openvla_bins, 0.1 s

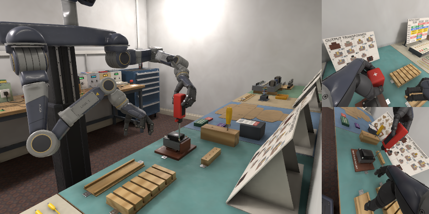R -100 108 915, 1 97 26, 99 -4 12, 88, tips 15 -5 124, 24 98 125, 6 99 126, -10 41 66, -21 39 59. L 83 -20 937, -40 90 -18, -70 -17 69, 36, tips 17 -19 124, 20 -70 125, 4 -70 125, -12 -69 121, -28 -66 109. Base. Camera 479, -2 -97 -25

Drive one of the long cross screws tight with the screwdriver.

128 128 128 128 128 128 234 128 128 128 128 128 128 128 128 128 128 128 128 128 128 128 128 128 128 128 128 128 56 127 128 128 128 128 128 128 128 128 128 128 128 128 128 128 128 128 128
